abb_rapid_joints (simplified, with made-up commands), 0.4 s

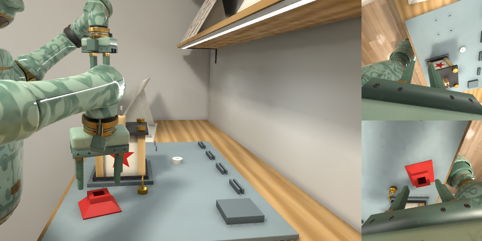R joints 95 58 -82 123 -113 102 105, 407 -199 79, -7 22 -97, -95 -31 0, 67. L joints 148 47 -101 116 -92 121 -93, 371 195 292, 0 -1 -100, 87 -50 1, 35. Torso joints 274. Base. Camera 487 -805 322, 16 97 -18, 99 -16 2
T_ROB_R: MoveAbsJ [95.0,58.4,-82.0,123.0,-112.6,102.0,104.8], v10, fine, tool0;
T_ROB_R: g_MoveTo 67.1;
T_ROB_L: MoveAbsJ [147.6,47.3,-100.7,115.9,-92.0,120.9,-93.0], v10, fine, tool0;
T_ROB_L: g_MoveTo 35.1;
Set_torso [273.8];
Set_base [0.0,0.0,0.0];

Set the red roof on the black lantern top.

T_ROB_R: MoveAbsJ [94.6,58.6,-82.1,123.1,-112.9,101.5,105.0], v10, fine, tool0;
T_ROB_L: MoveAbsJ [155.5,61.0,-108.8,116.9,-101.7,132.9,-94.0], v300, fine, tool0;
Set_base [0.1,0.0,0.0];
